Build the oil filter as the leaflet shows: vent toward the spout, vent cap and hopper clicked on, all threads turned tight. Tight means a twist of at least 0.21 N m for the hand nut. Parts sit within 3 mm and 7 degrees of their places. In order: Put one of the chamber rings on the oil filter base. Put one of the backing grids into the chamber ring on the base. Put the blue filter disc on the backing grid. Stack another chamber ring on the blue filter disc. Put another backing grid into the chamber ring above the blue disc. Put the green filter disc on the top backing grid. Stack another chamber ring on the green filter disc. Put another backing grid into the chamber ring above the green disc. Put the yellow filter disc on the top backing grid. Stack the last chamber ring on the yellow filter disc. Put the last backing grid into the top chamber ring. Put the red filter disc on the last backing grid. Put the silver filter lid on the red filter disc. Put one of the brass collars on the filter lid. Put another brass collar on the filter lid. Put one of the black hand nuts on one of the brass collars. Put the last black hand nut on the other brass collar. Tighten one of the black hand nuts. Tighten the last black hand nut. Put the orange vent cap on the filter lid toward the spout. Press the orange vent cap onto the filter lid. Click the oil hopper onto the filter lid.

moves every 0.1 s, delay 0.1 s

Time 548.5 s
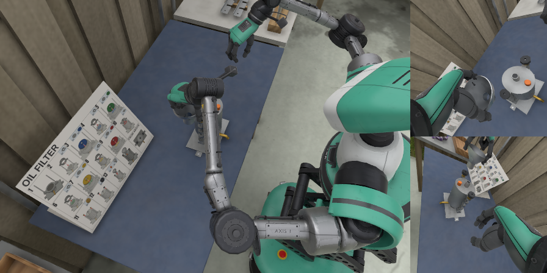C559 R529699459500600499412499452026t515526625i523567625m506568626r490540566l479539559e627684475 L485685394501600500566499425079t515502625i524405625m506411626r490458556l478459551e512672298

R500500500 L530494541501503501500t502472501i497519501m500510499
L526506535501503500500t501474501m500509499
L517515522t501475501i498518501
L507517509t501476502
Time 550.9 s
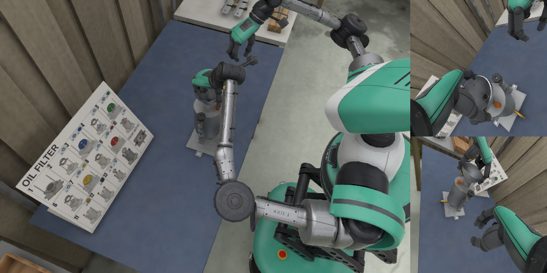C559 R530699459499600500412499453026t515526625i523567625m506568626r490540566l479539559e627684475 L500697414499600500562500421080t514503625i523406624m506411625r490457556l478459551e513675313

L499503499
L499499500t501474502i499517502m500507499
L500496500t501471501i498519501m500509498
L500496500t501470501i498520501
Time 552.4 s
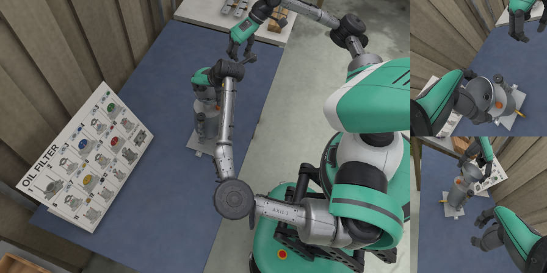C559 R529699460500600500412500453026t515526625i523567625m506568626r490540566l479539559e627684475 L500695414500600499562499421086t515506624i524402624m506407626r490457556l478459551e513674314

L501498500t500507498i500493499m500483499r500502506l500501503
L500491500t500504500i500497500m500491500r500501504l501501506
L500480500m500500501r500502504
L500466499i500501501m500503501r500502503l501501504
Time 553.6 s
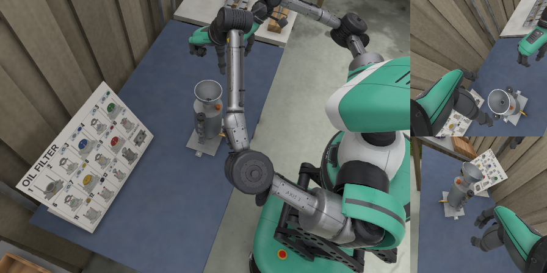C559 R530698459499600500412499453026t515526625i523567625m506568626r490540566l479539559e627683475 L500655414500600499562499421096t515512623i524394624m506393626r490460566l478461559e521652323

hold
hold
hold
hold
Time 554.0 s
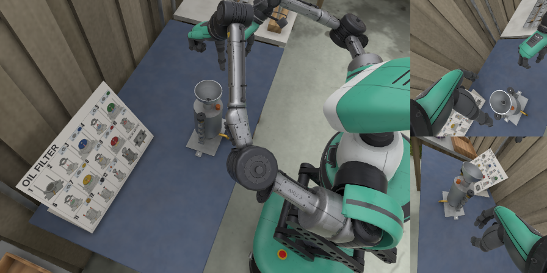C559 R529699459500600500412500453026t515526625i523567625m506568626r490540566l479539559e627684475 L500653414500600499562499421096t515512623i524394624m506393626r490460566l478461559e522651324

hold
hold
hold
hold
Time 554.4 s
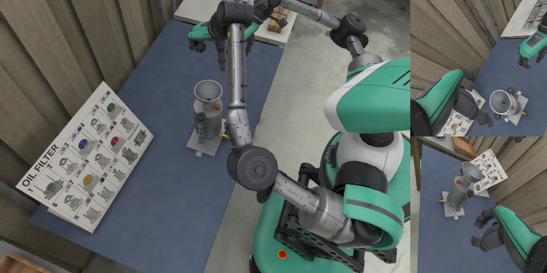C559 R529699459500600500412500453026t515526625i523567625m506568626r490540566l479539559e627684475 L500653414500600499562499421096t515512623i524394624m506393626r490460566l478461559e522651324

hold
hold
hold
hold
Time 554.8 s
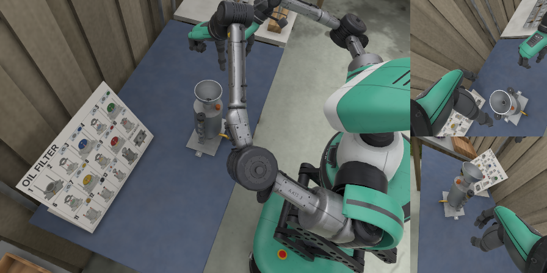C559 R529699459500600500412500453026t515526625i523567625m506568626r490540566l479539559e627684475 L500653414500600499562499421096t515512623i524394624m506393626r490460566l478461559e522651324

hold
hold
hold
hold
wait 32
done
